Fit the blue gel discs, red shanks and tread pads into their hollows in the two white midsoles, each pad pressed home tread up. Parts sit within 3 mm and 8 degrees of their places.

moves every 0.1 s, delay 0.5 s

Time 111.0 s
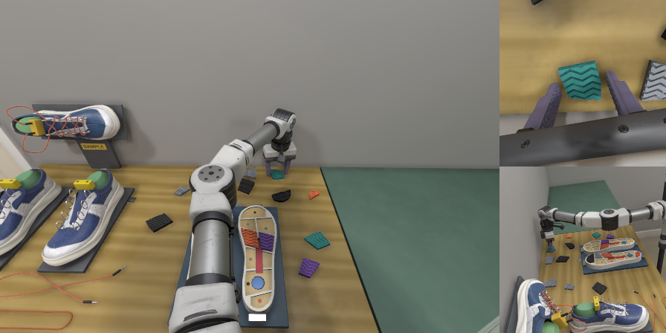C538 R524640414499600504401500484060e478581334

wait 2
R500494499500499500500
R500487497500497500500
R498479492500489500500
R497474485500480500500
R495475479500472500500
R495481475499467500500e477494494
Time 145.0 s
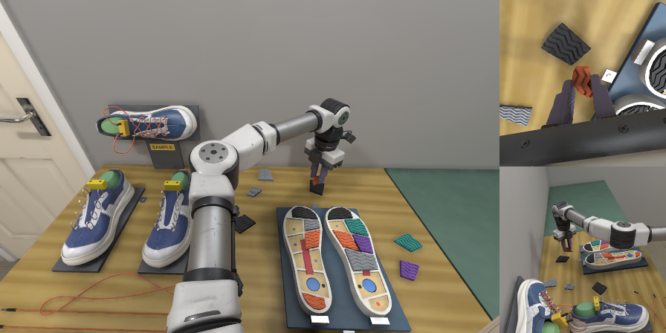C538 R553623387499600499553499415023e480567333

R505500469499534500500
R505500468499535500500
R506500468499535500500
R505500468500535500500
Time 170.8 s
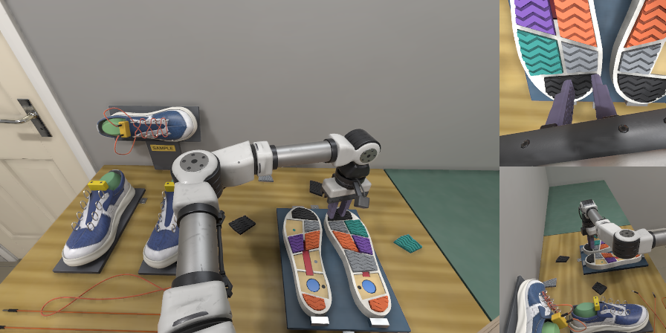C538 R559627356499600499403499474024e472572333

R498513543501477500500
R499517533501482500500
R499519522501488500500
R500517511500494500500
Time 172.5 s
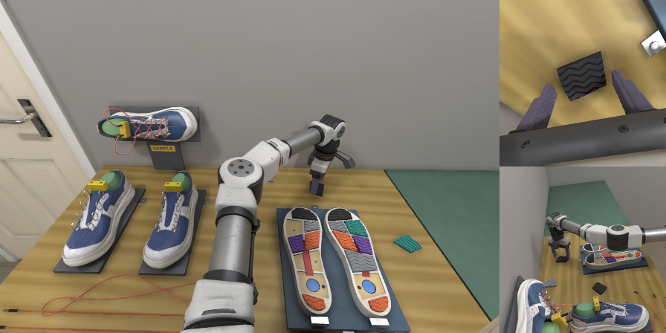C538 R558639396500600498449498414073e492578335

R500500500501500500476
hold
hold
hold
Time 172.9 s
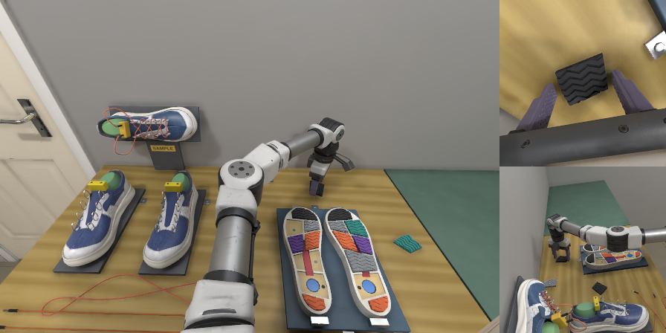C538 R558641396500600498449498414073e492579335

hold
hold
hold
hold
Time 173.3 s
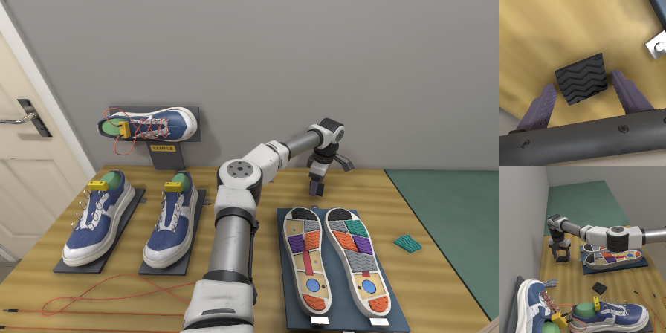C538 R557641396500600499449499414073e492579335

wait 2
R501495499500499500500
R501488497500498500500
R501479490500494500500
R501474480499487500500
R503474468499479500500
R504479458499473500500
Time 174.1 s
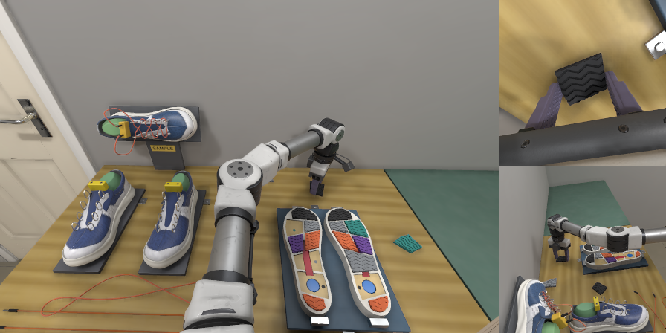C538 R558641396500600499449499414058e492579335

R504484452500469500500
R505489450500468500500e479494497
R505493449499467500500e483495497
R505497448499466500500e486494497
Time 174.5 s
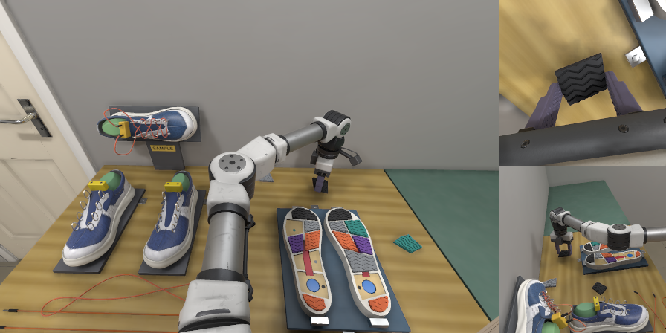C538 R558632390500600499462499408058e488574335

R505498448499466500500
R505499448499467500500
R505501448499467500500
R505502448499466500500
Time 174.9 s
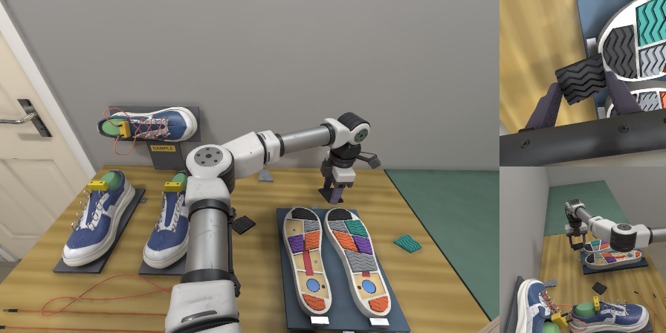C538 R560625369499600500507500400058e478569333

R505502449500466500500
R505502449500467500500
R505503450499467500500
R505504453499469500500
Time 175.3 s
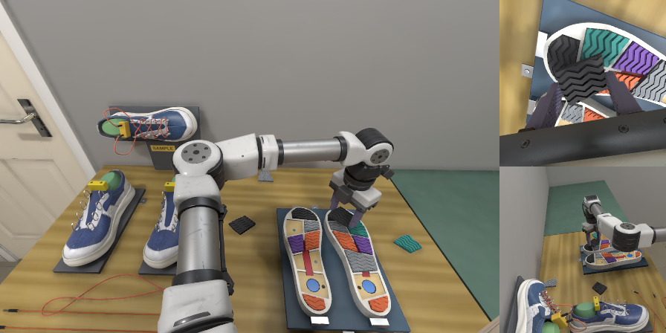C538 R562624346499600500555501416058e473566332

R504506460500474500500
R503507469500479500500
R502507481500486499500
R501507490500493500500e503505502
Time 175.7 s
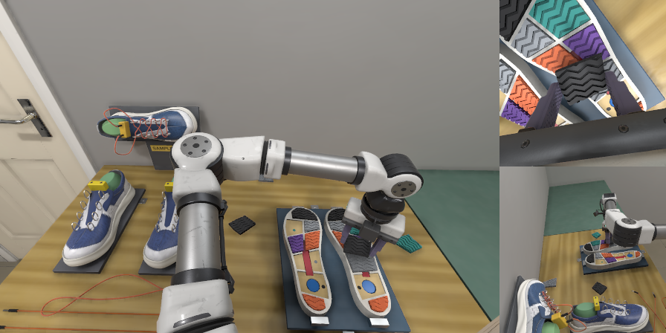C538 R564625324499600501588501453058e474562332

R500504496
hold
R500500500500500500500
hold
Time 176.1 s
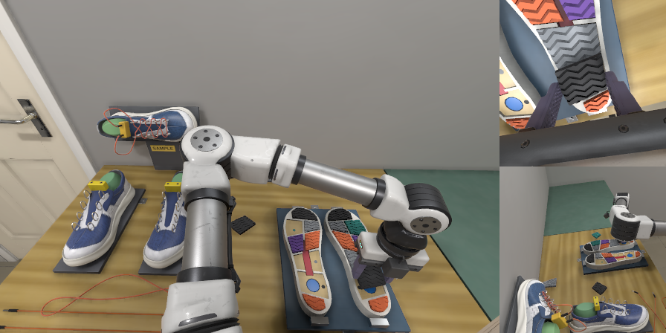C538 R565628308499600501599501487058e479558331

hold
R500502500
R500503499
R500504499
R500503500
R500503500
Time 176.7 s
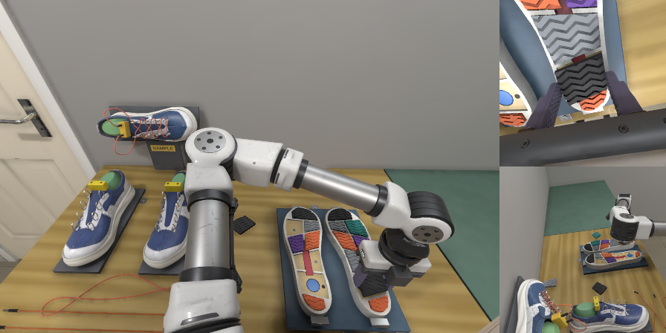C538 R565629307499600501600501491059e480559332

R500504500
R500505500
R500506500
R500509500
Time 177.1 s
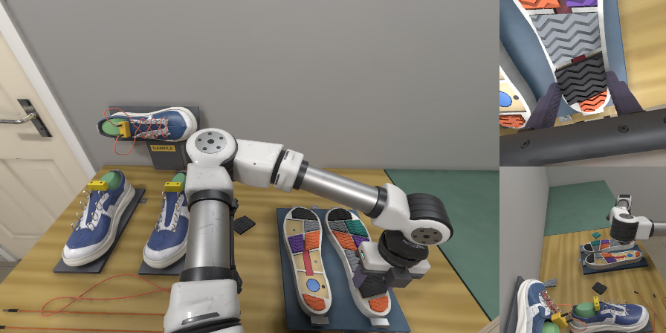C538 R565630307499600501600502491060e480560332

R500513500
R500516500499500500500
R500518500
hold
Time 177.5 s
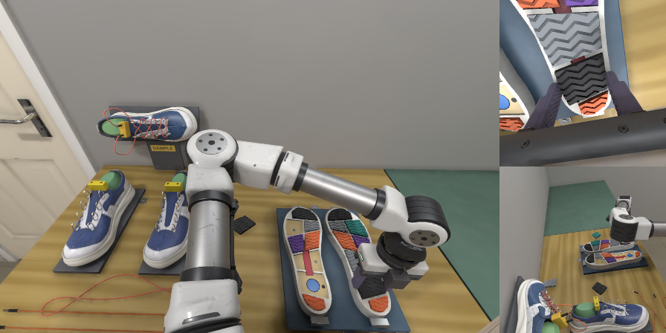C538 R565632307499600501600501491060e480560332

R500518500
hold
hold
R500510500
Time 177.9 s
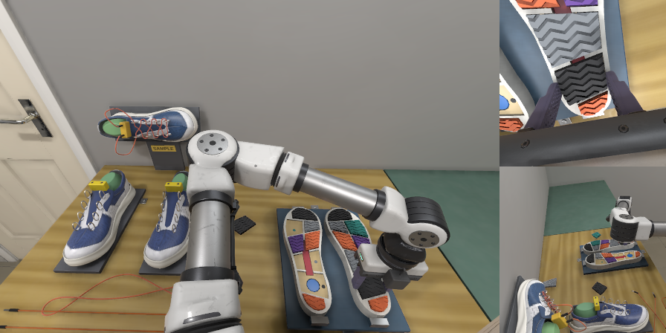C538 R565632307499600501600501491060e481561333

R500504500499500500510
R500502500500500500506
R500501500
hold
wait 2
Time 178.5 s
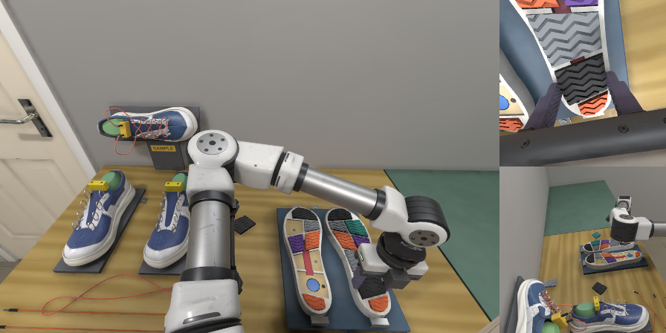C538 R565632307498600500600502491060e480561332

hold
hold
hold
R500495500
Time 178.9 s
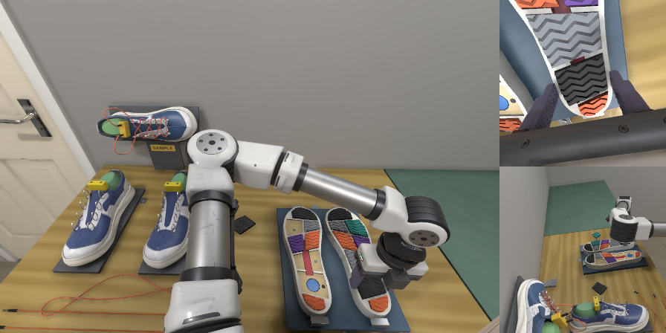C538 R565632307498600500600502491065e480560332

R503490502500502500500
R512489509500509500500
R523490517499517500495
R532493524499524500500
R538496528500528500500
R540498530501529500500
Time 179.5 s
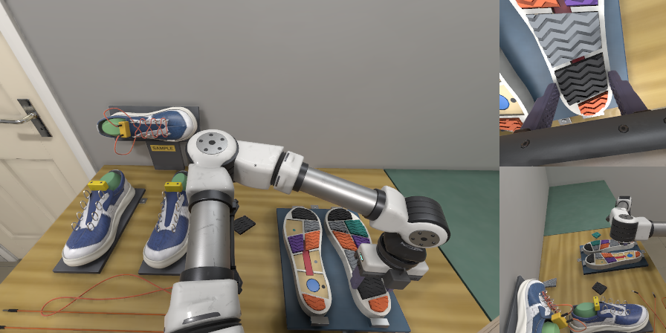C538 R565631306499600500600502491066e480560332

R540500531501529499500
R540502531500529499500
R540504530500529499500
R538508529501529499500
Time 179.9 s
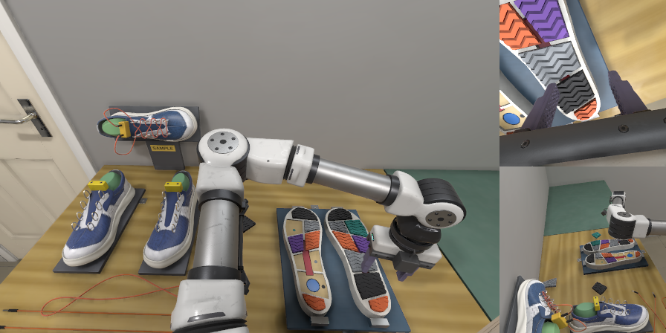C538 R574627313499600499595501468066e487561333

R535512527501526499500
R527517521501520499500
R518520514501513500500
R509517507501507500500
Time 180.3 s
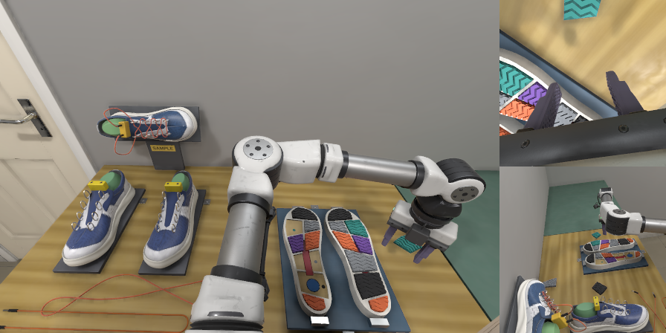C538 R592627326498600499572501431061e503565332

R503511503
R501506501
hold
R500500500
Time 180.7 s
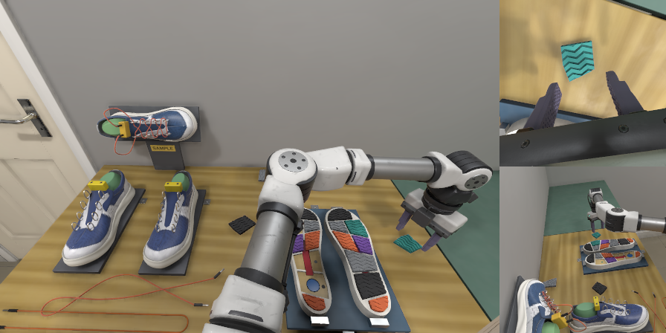C538 R606632337499600499542500409061e517570330

hold
hold
hold
R500503500
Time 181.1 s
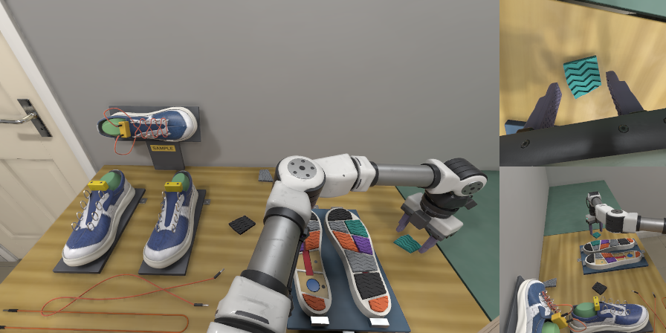C538 R609637339499600500536500407061e520573329

R500506499
R500507499
R500506500
R500505500
R500503500
R500502500
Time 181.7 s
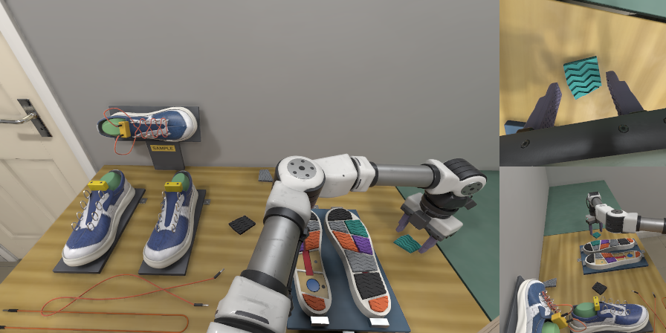C538 R609638339499600500536500407061e520573329

R500501500500501500483
hold
hold
hold
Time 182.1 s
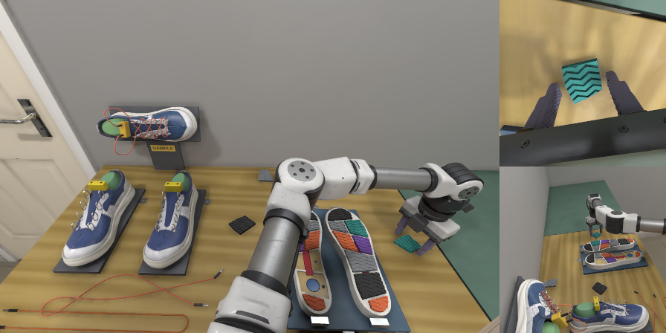C538 R609640339499600500536500407061e520575329

hold
hold
R500500500500500500497
R500500500500500500497
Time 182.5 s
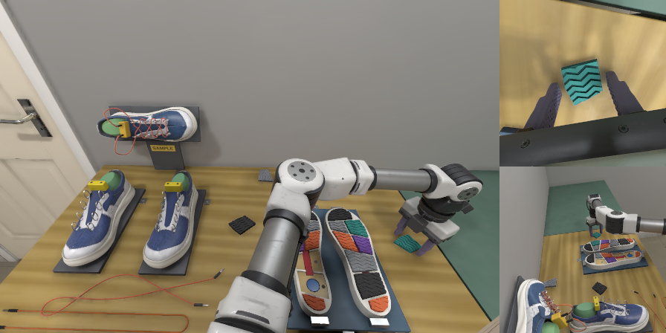C538 R609641339499600500535500406054e520575329

R500500500500500499497
R500500500500500499497
R500500500500500500497
R500499500
R499494500
R497488500500499500500
R490479501500496500500
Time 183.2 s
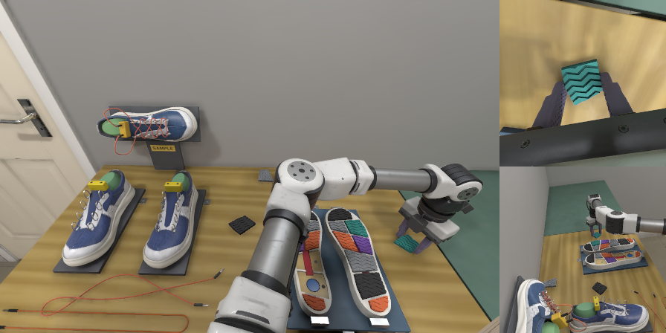C538 R609641339499600500535500406046e520575329

R480472502500492500500
R467473504499487500500
R457478504499484500500
R450484505500482500500
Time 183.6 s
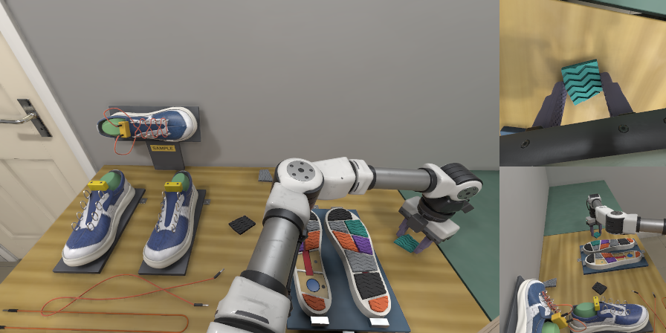C538 R609640339499600500535500406046e519574329

R448490505500481501500
R448494505499480501500e450496501
R448497505499480500500
R447499505500480500500
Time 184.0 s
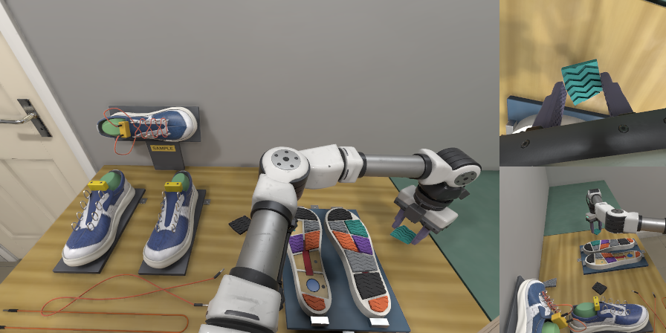C538 R600629340499600500546500411046e510568332

R447500505500480501500
R448501505499481501500
R448502506499481500500
R449503506500481500500
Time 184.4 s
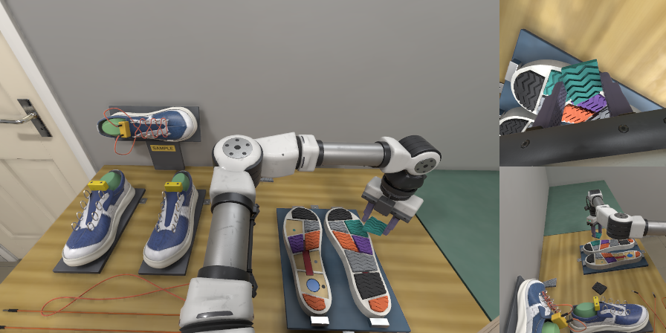C538 R578624342499600500569500428046e488564333

R451504505500482501500
R458506504500485501500
R467508503500488500500
R480508502500492500500
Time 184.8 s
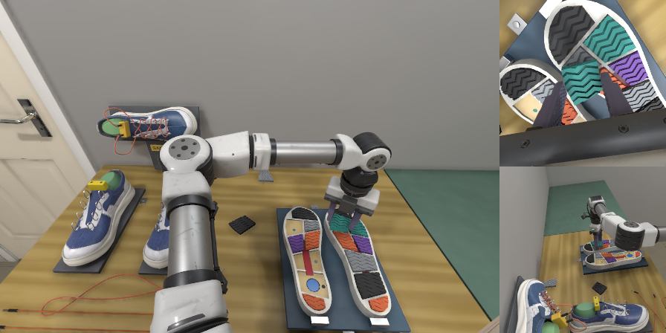C538 R555624344499600500587500451046e466562330

R490507502500496501500e492506497
R496505500
R499502500
hold
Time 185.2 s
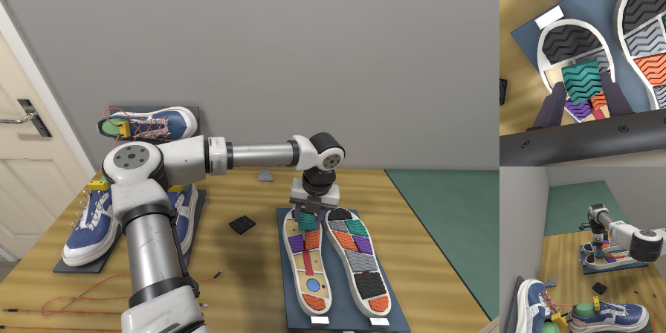C538 R534625347499600500597501476046e448561322

hold
R501502500
R501503500500500499500
R500504500
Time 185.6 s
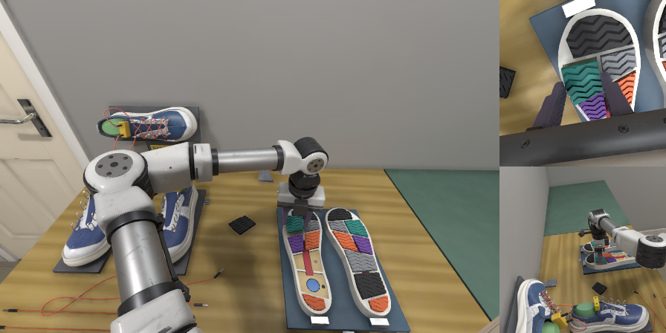C538 R528629347499600500599501484047e443563320

R499503500
R500503500
R500502500
R500502500
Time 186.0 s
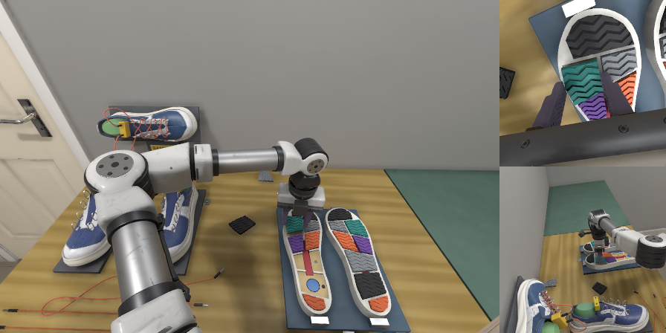C538 R529629347499600500599501484047e443563320

R500502500
hold
hold
R500501500500500500510
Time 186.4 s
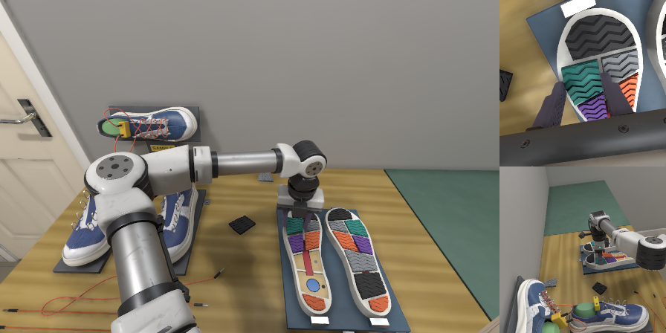C538 R529631347500600500599500484047e443564320

R500501500500500500506
hold
hold
hold
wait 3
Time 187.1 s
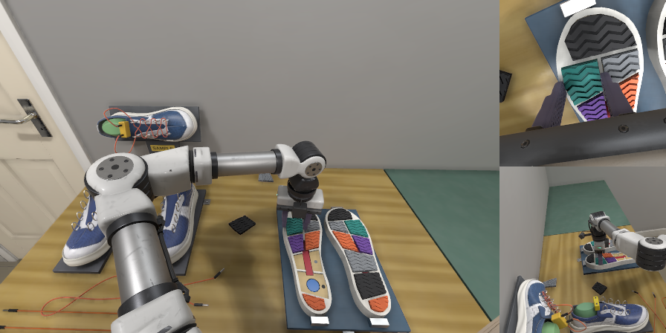C538 R529631347500600500599500484047e443565320

hold
R500500500
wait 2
R500497500
R500494500500500500496
R500495500
R500498500
hold
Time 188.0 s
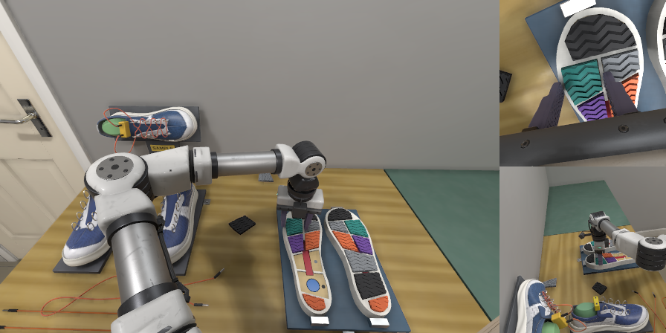C538 R528631347500600500599500484053e443565320

R500500500500500500480
R500501500
R500502500
R500503500
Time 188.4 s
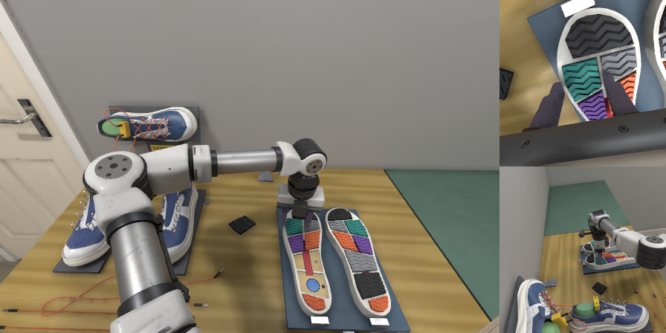C538 R529629347500600500599500484049e443564320

R500504500
R500505500
R500506500
R500509500
